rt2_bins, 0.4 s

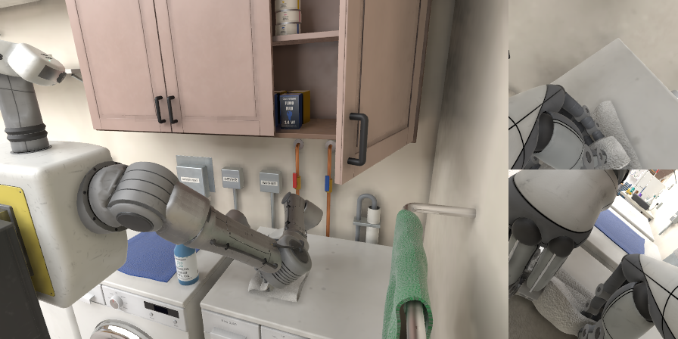R 627 -291 46, -1 6 -100, -7 100 6, 5, tips 15 29 135, 24 50 134, 6 51 135, -11 51 131. L 517 -306 48, 2 -5 -100, -18 98 -5, 7, tips 17 -39 134, 25 -62 135, 7 -62 136, -11 -59 132. Camera -328 -644 754, 87 38 -32, 39 -92 -5

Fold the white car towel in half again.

0 128 127 128 128 128 128 255 128 128 128 128 128 128 128 128 128 128 128 128 128 125 127 128 128 128 255 128 128 128 128 128 128 128 128 128 128 128 128
